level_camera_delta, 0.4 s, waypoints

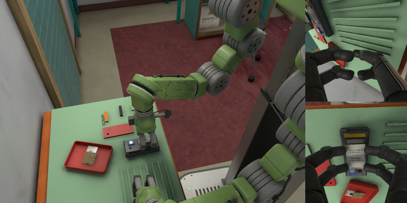R -39 776 534, 0 100 -2, 22 -2 -98, 28, tips 19 -23 130, 18 21 130, -18 21 130, -18 -22 131. L -53 754 318, -30 77 57, -2 59 -81, 0, tips 0 0 147, 18 -11 108, -18 -11 109, -18 11 109. Base. Camera 1664, -1 73 68, 100 2 0

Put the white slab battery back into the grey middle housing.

R499516499495500501485t500501500i500496498m500496498r500505497 L501499500500500500501t501500500i500500500m500501500r500499500 B500500500
